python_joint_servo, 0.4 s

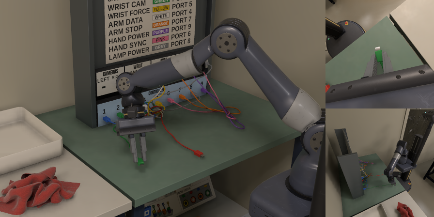R joints -33 54 62 21 82 -133, 442 345 58, -42 16 -89, 35 94 0, 16. Torso joints 436. Base. Camera -599 1120 795, 71 -58 -40, -63 -78 2
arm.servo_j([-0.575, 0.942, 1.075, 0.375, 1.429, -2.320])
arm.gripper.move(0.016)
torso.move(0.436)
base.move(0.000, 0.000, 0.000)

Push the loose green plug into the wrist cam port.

arm.servo_j([-0.416, 0.836, 1.121, 0.454, 1.352, -2.001])
arm.gripper.move(0.000)
